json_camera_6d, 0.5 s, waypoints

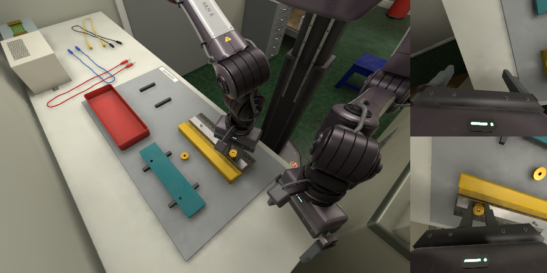R 83 49 586, 0 60 80, -88 -37 28, 23. L 173 186 414, -11 77 62, -27 -63 73, 110. Base. Camera 554, -1 -60 -80
{"right": {"position": [0.083, 0.049, 0.586], "rotation": [-0.466, 0.712, -0.526, -0.885, -0.372, 0.281], "gripper": 0.023}, "left": {"position": [0.173, 0.186, 0.414], "rotation": [-0.956, 0.093, -0.278, -0.273, -0.626, 0.730], "gripper": 0.110}, "base": [0.000, 0.000, 0.000]}

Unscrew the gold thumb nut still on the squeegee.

{"right": {"position": [0.083, 0.051, 0.588], "rotation": [-0.074, 0.800, -0.595, -0.997, -0.057, 0.048], "gripper": 0.000}, "left": {"position": [0.173, 0.186, 0.414], "rotation": [-0.956, 0.093, -0.278, -0.273, -0.626, 0.731], "gripper": 0.110}, "base": [0.000, 0.000, 0.000]}
